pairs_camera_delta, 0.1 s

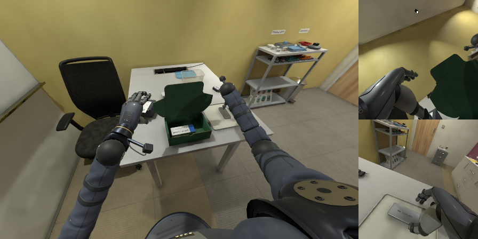R 324 -79 771, -5 46 89, 99 -12 12, 56, tips 15 11 125, 24 83 125, 6 82 125, -10 40 66, -22 39 60. L -137 -44 509, 17 -21 96, -11 97 23, 96, tips 15 12 123, 21 -106 124, 4 -106 125, -13 -107 122, -28 -104 102. Camera 1305, 0 -71 -71

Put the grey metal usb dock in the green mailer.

R: position x=+0 y=+3 z=+6 grip=+1 thumb thumb_x=+0 thumb_y=+0 thumb_z=+0 index index_x=+0 index_y=+1 index_z=+1 middle middle_x=+0 middle_y=+0 middle_z=+1 little little_x=+0 little_y=+0 little_z=+0 | L: position x=+0 y=+0 z=+0
